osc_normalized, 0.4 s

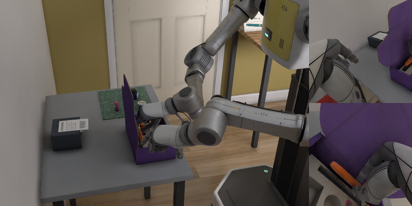R 672 55 72, 37 -32 -87, 92 1 39, 2, tips 16 37 134, 17 62 136, 7 49 67, -11 47 60. L 652 327 184, 3 -42 -91, -89 40 -21, 74, tips 9 10 133, 16 -112 134, 7 -47 80, -11 -43 72. Base. Camera 870 1214 898, -18 -84 -52, -98 22 0

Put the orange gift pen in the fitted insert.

[0.031, 0.015, -0.062, 0.000, 0.000, 0.000, 1.00, 0.000, -0.012, 0.006, 0.004, 0.012, 0.006, 0.000, 0.000, 0.000, 0.000, 0.000, 0.000, 0.000, -0.002, 0.001, 0.000, 0.000, 0.000, -0.41, 0.000, 0.000, 0.000, 0.000, 0.000, 0.000, 0.000, 0.000, 0.000, 0.000, 0.000, 0.000, 0.000, 0.000, 0.000]
